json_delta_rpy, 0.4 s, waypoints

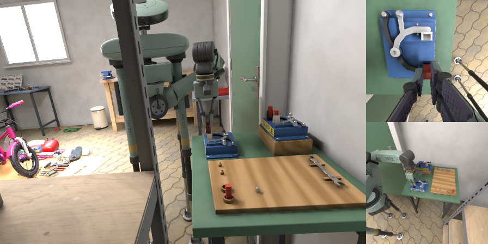R 420 208 924, 0 0 -100, -14 -99 0, 11. Base. Camera 1189 61 1177, -95 7 -31, 10 99 -9

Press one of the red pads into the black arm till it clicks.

{"arm": {"position": {"x": 0.0, "y": 0.0, "z": -10.0}, "rotation": {"roll": 0.4, "pitch": -0.3, "yaw": -0.3}, "grip": 0.00}, "base": {"forward": -0.4, "left": 0.2, "turn_left": 0.0}}
